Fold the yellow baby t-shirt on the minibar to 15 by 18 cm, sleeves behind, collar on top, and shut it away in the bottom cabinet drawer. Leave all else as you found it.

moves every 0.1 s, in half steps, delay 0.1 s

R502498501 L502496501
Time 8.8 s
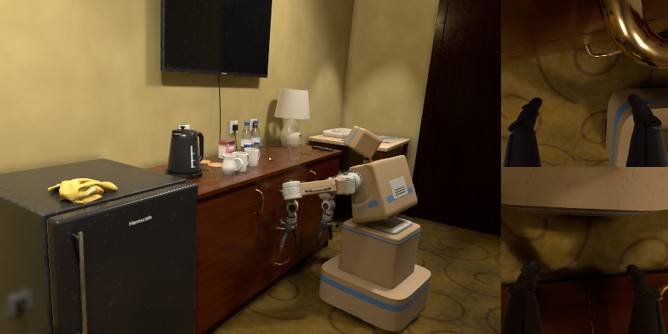C513 R625743822500600500431500427126t500426646i500574647e657652859 L561727760500600500569500573126t500575646i500426647e554633714

B495500505
R501496498 B482500518
L502496497 B467499533
B459498541
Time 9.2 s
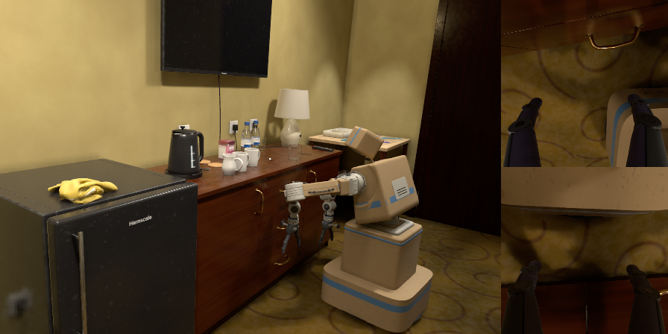C513 R627743816501600500434500425126t500426646i500574647e657652855 L565727752500600500566500575126t500575646i500426647e558633708

B460499540
B469500531
B485500515
R500500503
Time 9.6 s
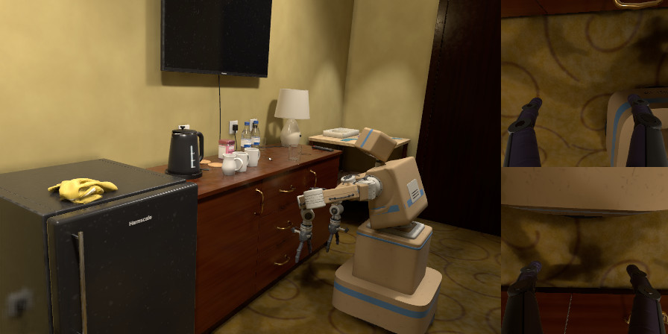C513 R633742800500600500442500419126t500426646i500574647e659652841 L578727730500600500558500581126t500575646i500426647e577633684

hold
hold
hold
hold
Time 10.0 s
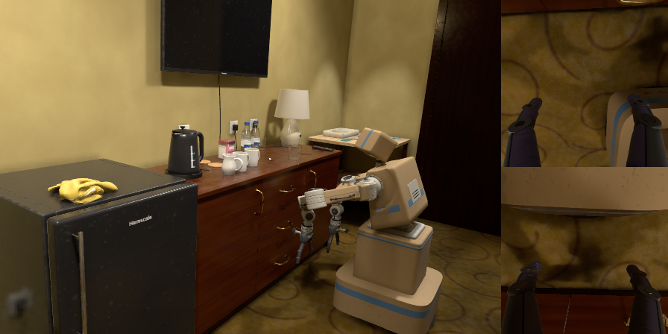C513 R633743800500600500442500418126t500426646i500574647e660652840 L579727729500600500558500582126t500575646i500426647e578633682

hold
R502496501 L502494501
R502490501 L502490501
R500482500e505492497 L500482500e504496498
R499476502e508486493 L500476500e507490498
R502470501502500501500e509478492 L500470500e506480499
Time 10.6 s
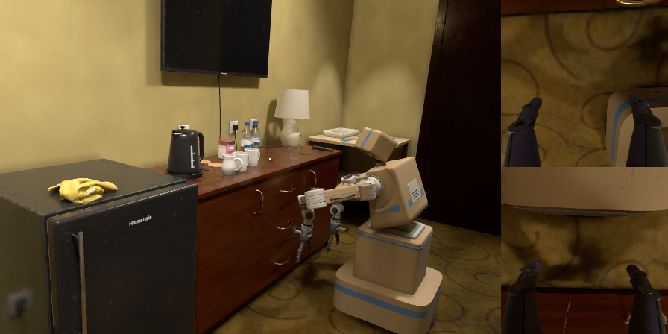C513 R633741800500600500442500419126t500426646i500574647e660651840 L578726730500600500558500581126t500575646i500426647e579632682

R502466501e508472493 L502464501e506474499
R502460501e509466495 L502458501502500501500e506470499
R502452501e509462495 L502452501e507466498
R500446500e509458495 L500446500e508464499
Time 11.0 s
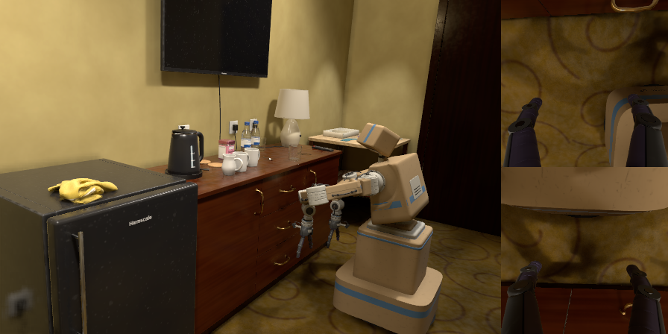C513 R633734800500600501442500418126t500426646i500574647e662645839 L578719730500600501558499581126t500575646i500426647e580626682

R502450501e508456493 L500448500e506464502
R502456501e509458492 L503456500e505464504
R503460500e509460492 L503458500e505464504
R501456498e507458491 L502456501e505462504
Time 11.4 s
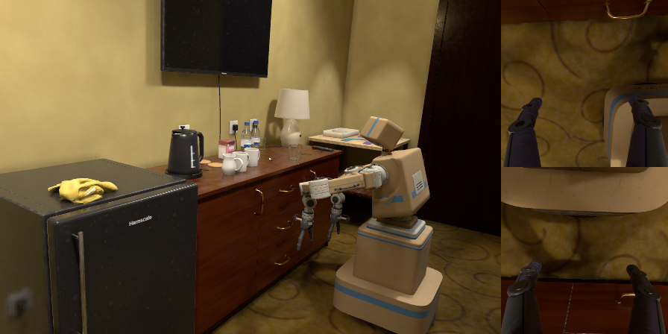C513 R633724800500600501442500419126t500426646i500574647e664636838 L578709730500600501558499581126t500575646i500426647e582618681

R500454500e509458492 L502454501e505462504
R502456501e509460492 L503456500e505464504
R502454501e508456493 L501452498e506462502
R503458500e506458492 L503456500e505464504
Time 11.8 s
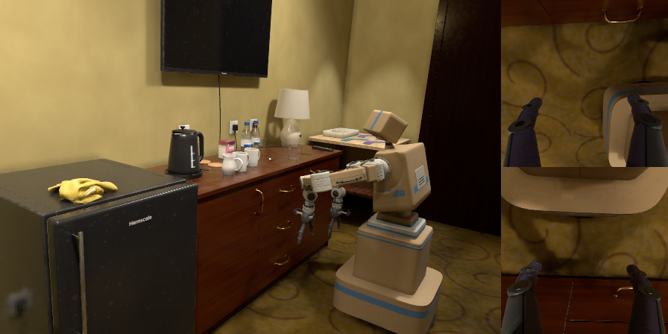C513 R633715801500600501442500418126t500426646i500574647e665627837 L578699730500600501558499582126t500575646i500426647e583610681

R503460500e506460492 L502460501e505464504
R503460500e506460492 L502458501e505464504
R503460500e506462492 L503458500e505466504
R503458500e506462492 L501458498e505464504
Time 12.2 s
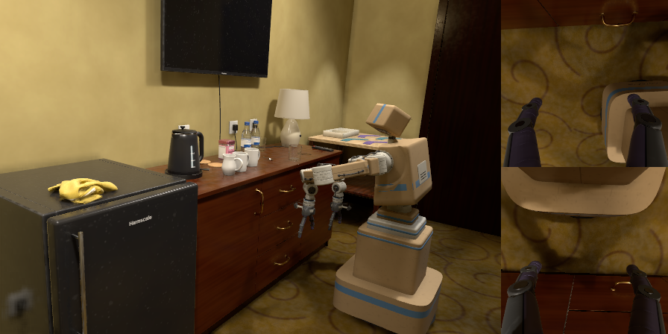C513 R633706800500600501442500419126t500426646i500574647e667618835 L578691730500600501558499581126t500575646i500426647e584602681

R502462501e507462491 L500462500e505466504
R502456501e507458491 L502456501e505462504
R503456500e506458492 L503456500e505462504
R503456500e505458491 L503456500e505462504
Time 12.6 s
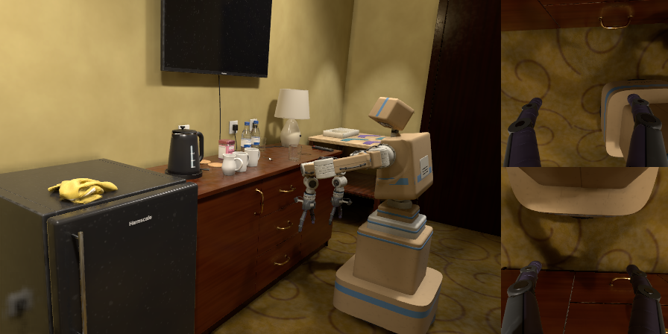C513 R633698800500600501442500419126t500426646i500574647e668610834 L578683730500600501558499581126t500575646i500426647e585594681

R503458500e505458491 L503458500e505464504
R503456500e505458491 L503456500e505462504
R503458500e505460491 L502456501e503462505
R502458501e505460491 L502458501e503464505
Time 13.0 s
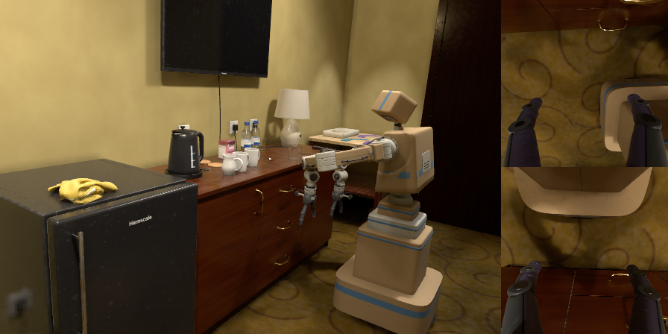C513 R633689800500600501442500419126t500426646i500574647e669601833 L578674730500600501558499581126t500575646i500426647e586585681

R502456501e503458492 L503458500e505464504
R500454503500500503500e503456492 L503456500e505464504
R499450502e503452492 L503454500e503462505
R498448503500500503500e503450492 L503456500e503460505
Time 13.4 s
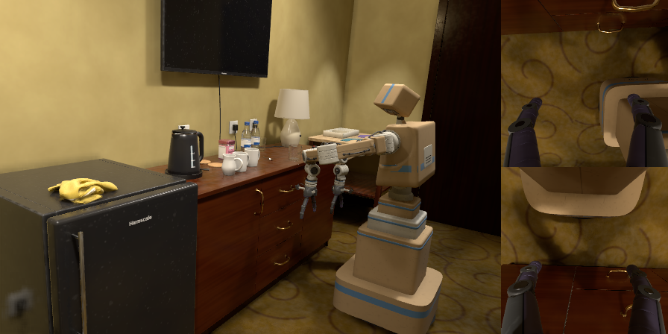C513 R633680801499600501442500418126t500426646i500574647e671592832 L578665730500600501558499581126t500575646i500426647e587577681

R496440505502500504500e502446494 L503452500e503458505
R496440505503500502500e502446494 L503452500e503458505
R496440505503500502500e499446494 L502450501e502458504
R498454503e502456494 L503460500e503466505
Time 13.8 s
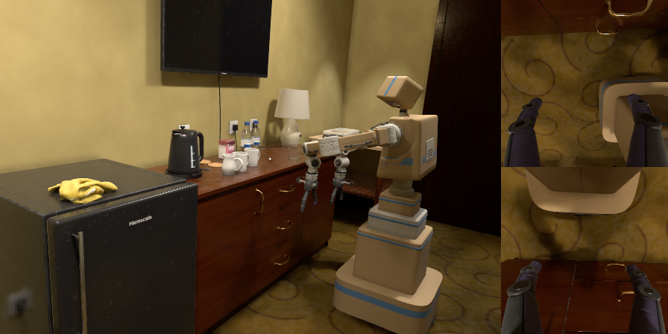C513 R631669801497600502442500418126t500426646i500574647e671581831 L578656730500600501558499581126t500575646i500426647e588568681

R499452504500500503500e501454496 L501460498e503466505
R499448504502500504500e502450497 L501456498e503462505
R496444505e502448494 L503454500e503460505
R498444503502500501500e501448493 L503452500e502458507
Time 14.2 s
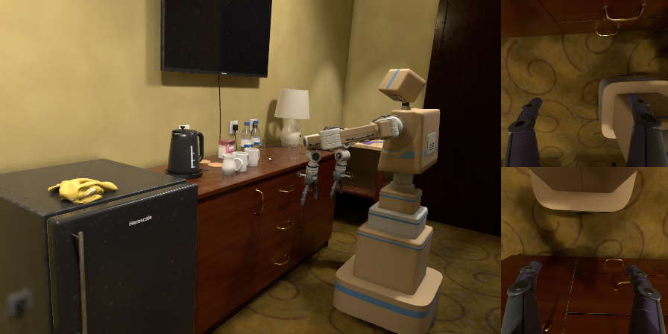C513 R630658802495600503442500419126t500426646i500574647e672570831 L578648730500600501558499581126t500575646i500426647e589560681

R499446502502500501500e501450496 L503454500e501460506
R500454503e501458496 L503460500e501468506
R500456503500500503500e501460496 L503462500498500499500e502470507
R500454503502500504500e504458495 L504460501e502466507
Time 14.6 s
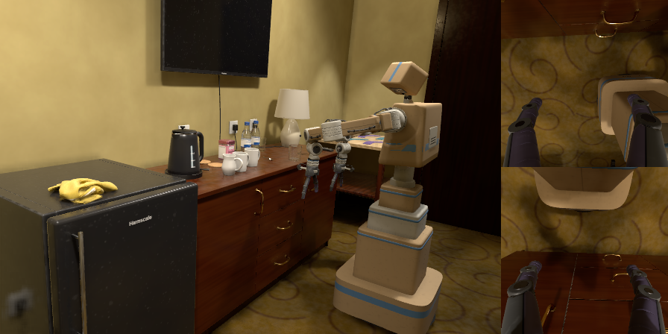C513 R629648803494600504442500419126t500426646i500574647e672560830 L578639730500600501558499581126t500575646i500426647e590551681

R500450503e502452494 L503456502e503462505
R500454503e500454490 L503460500e503462502
R500464503e500462490 L503468500e503468502
R502470501502500501500e501470493 L503474500e503476502
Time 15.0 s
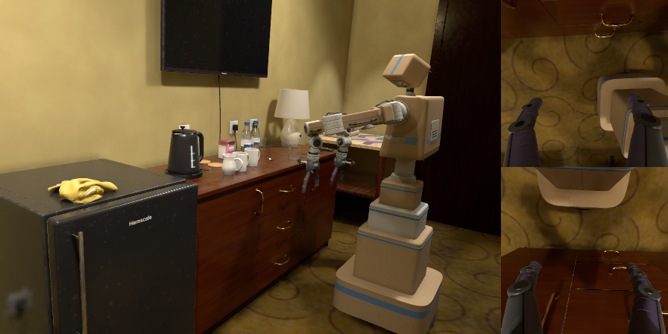C513 R629639803493600505442500418126t500426646i500574647e673551830 L578631730500600500558500581126t500575646i500426647e591543682

R502478501e499480494 L503482500e504488501
R502486501 L503486500
hold
R504494501
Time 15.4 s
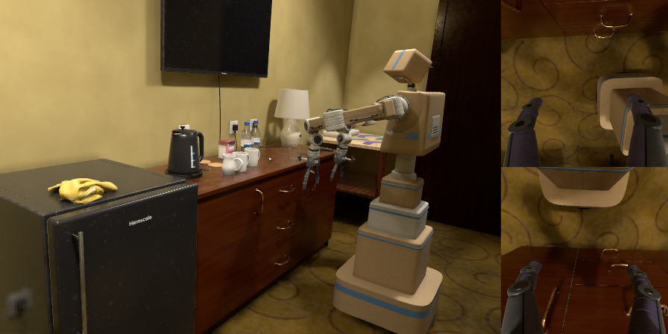C513 R628635804492600506442500418126t500426646i500574647e673546829 L578628729500600500558500581126t500575646i500426647e591540682

hold
hold
hold
R503494500
R503484500e502492494 L502484501e502494504
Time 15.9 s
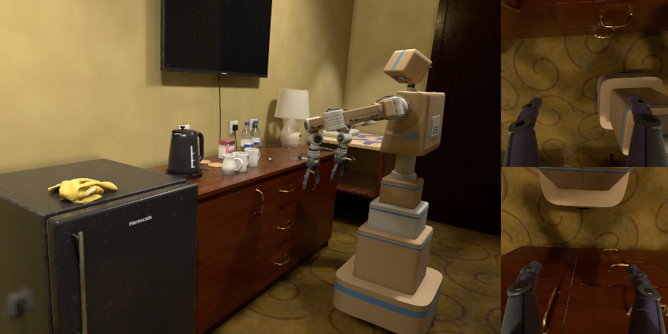C513 R628634804492600506442500418126t500426646i500574647e673546830 L578627729500600500558500581126t500575646i500426647e591540682

R502470501e505482494 L502470501e503482502
R503458502e505470494 L503456500e503470502
R504448501e504464495 L504446501e503464502
R503444500e504460495 L504442501e502460501
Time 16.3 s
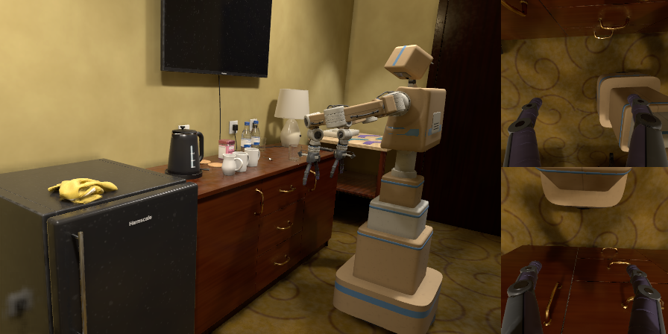C513 R628627804492600506442500418126t500426646i500574647e674543829 L578620729500600500558500581126t500575646i500426647e592536682

R503452500e502462494 L503452500e503462502
R503456500e502462494 L502458501e502466504
R503458500e502462494 L502460501e502466504
R504460501e502462494 L503460500e502466504
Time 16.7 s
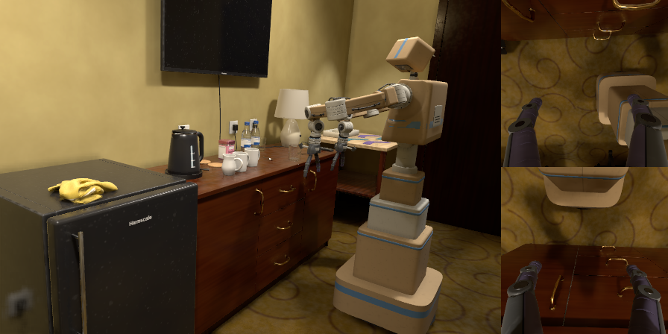C513 R628617804492600506442500418126t500426646i500574647e674535829 L578611730500600501558499581126t500575646i500426647e592528682

R503452502e501456496 L503454500e503462502
R502448501500500503500e500452497 L504452501e502462501
R502450501e500452497 L504452501e503462502
R503460502e501456493 L504462498e502464504
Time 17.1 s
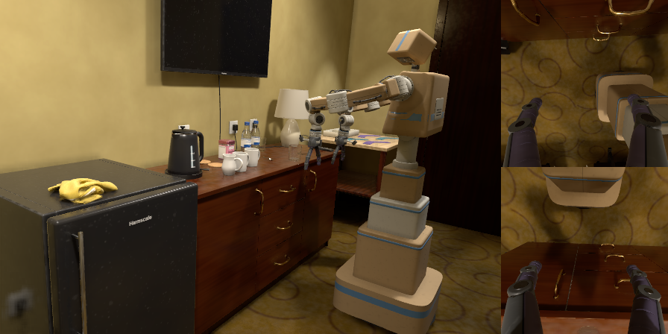C513 R628608804491599506442500418126t500426646i500574647e675526829 L578602730500600500558500581126t500575646i500426647e593520682

R502468501e500462490 L503470500e502468504
R503482500
hold
L503496500
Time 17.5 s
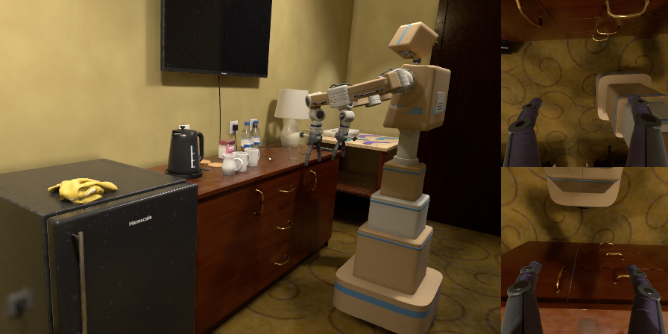C513 R628603804491599506442500418126t500426646i500574647e675519828 L579598729500600500558500581126t500575646i500426647e593514682

hold
hold
R506492505503492500500 L505492504500500503500
R510488510503484500500 L507488508
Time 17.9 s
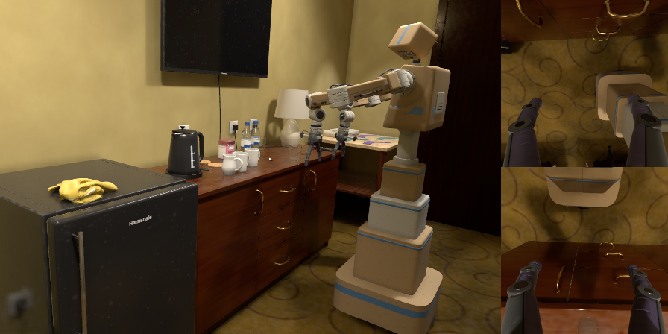C513 R628603804491599506443500418126t500426646i500574647e675519828 L578597730500600500558500581126t500575646i500426647e593514682

R510482516506476499500e496476515 L509484515502500504500e496488505
R512480520507468498500e493466518 L511482519505500504500e495484503
R514478521507464498500e495466519 L511480519503500505500e495486503
R515478520507464498500e497468520 L509480517503500505500e495488506
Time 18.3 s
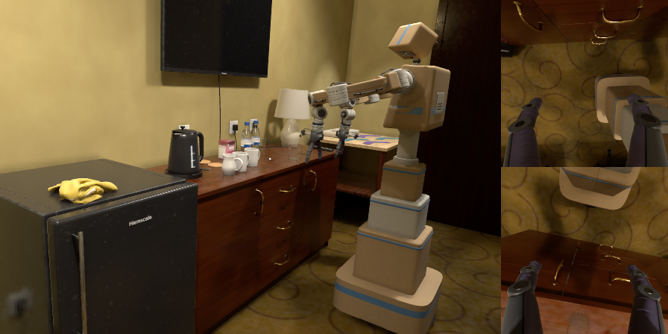C513 R629600808490599509460504408126t500426646i500574647e675515832 L580595733497600502558500581126t500575646i500426647e592512682

R514478521507464498500e498464519 L511480519503500505500e495488506
R514478521507464498500e498464516 L511482519503500505500e495492509
R514478521507464498500e498462516 L512482520503500505500e495488509
R515480520507464498500e500468516 L512482520503500505500e494486511
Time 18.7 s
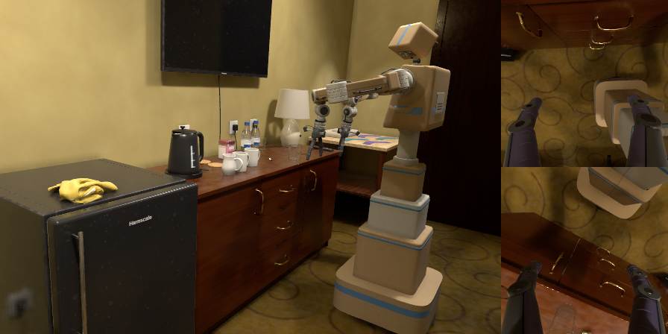C513 R632596812489599511486510401126t500426646i500574647e674508837 L581591737493600505558500581126t500575646i500426647e592510684

R512480520507464498500e502468514 L512480520503500505500e495488509
R514478521508464499500e500464513 L512480520503500505500e496488512
R513478518508464499500e503466512 L511482519503500505500e496490512
R513480518507464498500 L512482517503500505500e496488512
